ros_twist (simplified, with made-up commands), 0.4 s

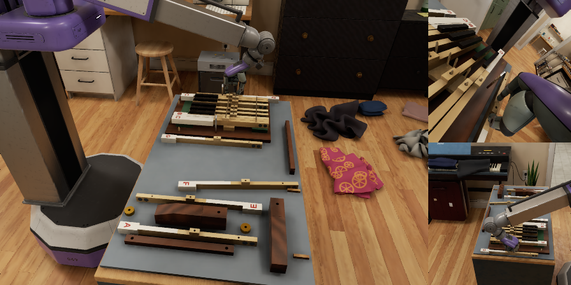R 638 155 48, 0 0 -100, -100 0 0, 14, tips 15 24 122, 15 71 123, 6 36 86, -9 32 78, -19 32 70. Base. Camera 697 -987 663, -9 79 -61, 99 12 0

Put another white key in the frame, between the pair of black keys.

twist: {linear: {x: 0.002, y: 0.001, z: -0.011}, angular: {x: 0.00, y: 0.00, z: 0.00}}
gripper: {position: 0.014}
thumb: {thumb_x: 0.000, thumb_y: 0.000, thumb_z: 0.000}
index: {index_x: 0.000, index_y: 0.000, index_z: 0.000}
middle: {middle_x: 0.000, middle_y: 0.000, middle_z: 0.000}
ring: {ring_x: 0.000, ring_y: 0.000, ring_z: 0.000}
little: {little_x: 0.000, little_y: 0.000, little_z: 0.000}
cmd_vel: {linear: {x: 0.000, y: 0.000}, angular: {z: 0.000}}
